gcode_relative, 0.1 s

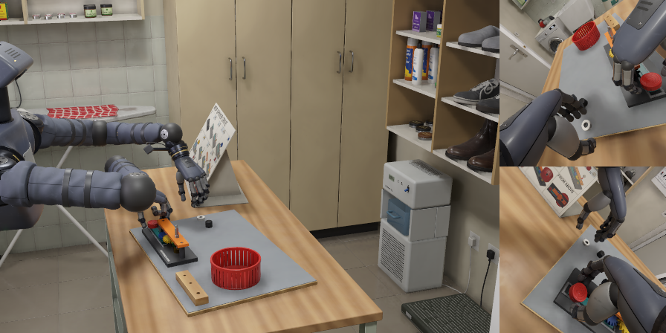R 438 81 53, -1 0 -100, 94 34 -1, 42, tips 14 18 125, 23 75 126, 7 75 126, -10 41 64, -22 39 58. L 557 172 78, 0 0 -100, -51 86 0, 45, tips 15 -17 124, 21 -77 126, 4 -77 125, -12 -78 122, -27 -80 109. Base. Camera 399 -1708 828, 18 93 -32, 98 -19 -1

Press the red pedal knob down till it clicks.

T1 G91 G1 X-0.1 Y-0.1 Z3.9 A0.0 B0.0 C0.0 S42.1
T2 G91 G1 X0.0 Y0.0 Z0.0 A0.0 B0.0 C0.0 S45.2
